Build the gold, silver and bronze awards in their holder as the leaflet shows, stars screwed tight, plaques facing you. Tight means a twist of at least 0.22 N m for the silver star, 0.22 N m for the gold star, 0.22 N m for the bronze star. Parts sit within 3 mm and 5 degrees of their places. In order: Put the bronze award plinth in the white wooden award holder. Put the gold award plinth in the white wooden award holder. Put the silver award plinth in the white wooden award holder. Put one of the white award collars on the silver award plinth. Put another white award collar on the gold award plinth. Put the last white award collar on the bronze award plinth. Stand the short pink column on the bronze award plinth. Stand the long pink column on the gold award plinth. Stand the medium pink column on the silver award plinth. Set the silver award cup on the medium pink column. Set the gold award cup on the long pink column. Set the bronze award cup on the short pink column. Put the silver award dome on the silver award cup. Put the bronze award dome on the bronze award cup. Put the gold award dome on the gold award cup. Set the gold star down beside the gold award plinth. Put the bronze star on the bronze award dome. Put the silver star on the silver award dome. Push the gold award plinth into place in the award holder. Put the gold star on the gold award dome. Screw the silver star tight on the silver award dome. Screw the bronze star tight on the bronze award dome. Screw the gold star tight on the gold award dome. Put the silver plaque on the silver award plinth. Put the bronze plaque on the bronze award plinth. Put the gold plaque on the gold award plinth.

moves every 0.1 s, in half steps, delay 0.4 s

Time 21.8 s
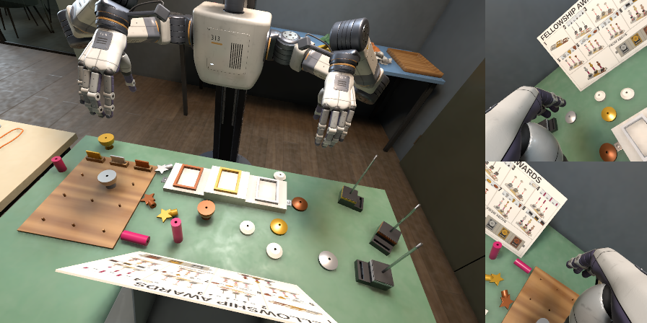C544 R438576371500600500485500401096t515488623i521606624m504606625r487607622l472604602e387565445 L561584374500600500514500599096t515512623i522395624m504394625r487403623l472400604e620581440

Ll500500490
Lt500497501i501504501m500504500r500500496l501499495
L513494499t500488501i501515501m500512500
L531486495i500514501m500512500l500499498
L558478489499498501500t500490500i500507500m500506500
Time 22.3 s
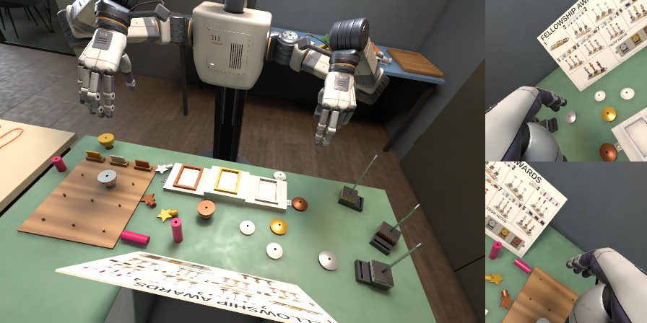C544 R438576371500600500485500401096t515488623i521606624m504606625r487607622l472604602e387565445 L561584374500600500514500599096t515512623i523394624m506394625r490460570l478461563e620581440

L583476483500494503500t500491501i500502500m500504500r500499498l500500499
L600494472498484507500t500497500r500500499l500501500
L604518462497476511500t500490500i500504500m500505500r500500499l500500499
L599544456494470514500t500501500i500501500m500502500r500500501l500500501
L593558453492466515500t500502500
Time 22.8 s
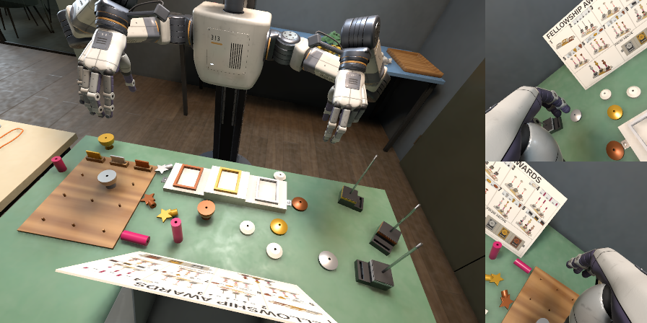C544 R438576371500600500485500401096t515488623i521606624m504606625r487607622l472604602e387565445 L568581373500600500514500599077t515499624i524409626m506405625r490460567l479461560e622580442

L590564453491462517500
L589566452492462518500i500499500
L588566453492462518500
L589568452494462517500l500500499
L588566453494462517500
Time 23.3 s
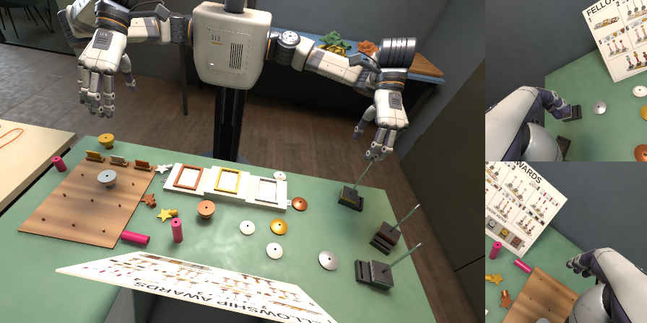C544 R438576371500600500485500401096t515488623i521606624m504606625r487607622l472604602e387565445 L591588363489599495491504600070t515495625i524411626m506409625r490460566l479461560e628581452

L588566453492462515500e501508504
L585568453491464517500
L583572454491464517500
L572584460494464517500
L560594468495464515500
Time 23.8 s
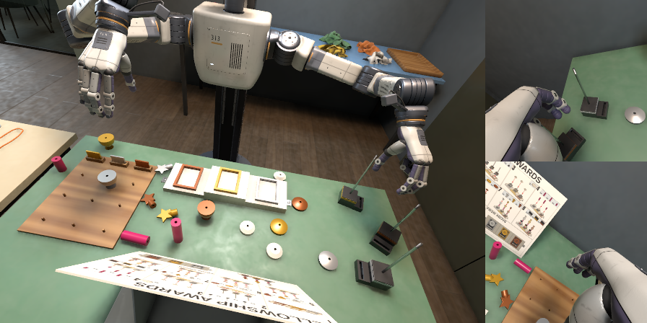C544 R438576371500600500485500401096t515488623i521606624m504606625r487607622l472604602e387565445 L612604351478596485460505591072t515496625i524410626m506409625r490460567l478461559e631584458

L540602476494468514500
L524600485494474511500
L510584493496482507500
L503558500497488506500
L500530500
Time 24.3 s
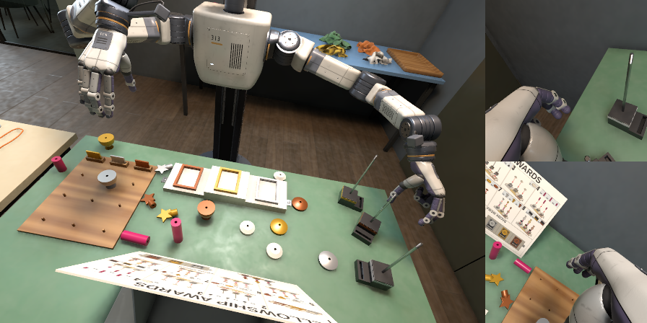C544 R438576371500600500485500401096t515488623i521606624m504606625r487607622l472604602e387566445 L630624341471592472434502575072t515496625i524410626m506409625r490460567l478461559e629589456

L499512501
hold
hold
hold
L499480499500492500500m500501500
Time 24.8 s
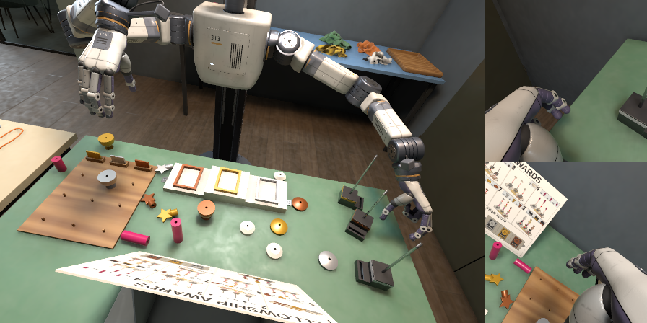C544 R438576371500600500485500401096t515488623i521606624m504606625r487607622l472604602e387566445 L632639339469589466426500567072t515496625i524410626m506409625r490460567l478461559e628594456

L499458499500482500500t500490500i500504500m500505500r500500498
L497430500500472500500t500497500i500503500m500503500r500500499
L497410503500464500500t500488500i499506500m500507500r500500499
L497398503500460500500t500503500i500500499m501500500r500500501e494478479
L496398501500458500500i500499500e487478466
L493408501501458499500m500497500
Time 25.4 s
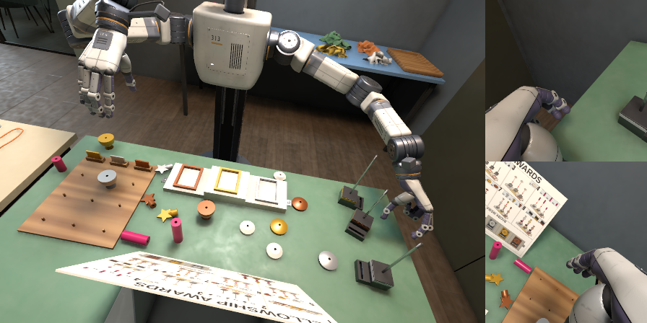C544 R438576371500600500485500401096t515488623i521606624m504606625r487607622l472604602e387566445 L632636339471589465423500563069t515494625i524411626m506411625r490460566l478461559e628594456

L491420503501458499500
L489438505501456501500
L486454508501456501500
L480472511500458500500
L477486511501458499500
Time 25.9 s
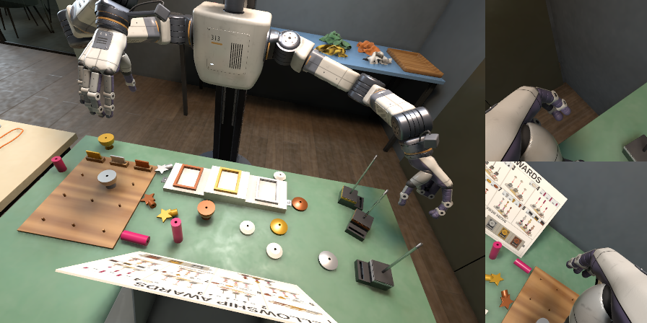C544 R438576371500600500485500401096t515488623i521606624m504606625r487607622l472604602e387566445 L632613340484589457406500535065t515493625i524413626m507413625r490460566l478461559e626589450

L473502512501458499500
L471514513503456500500
L468528516500456500500
L467538517500456500500
L466546519500456500500e468516472
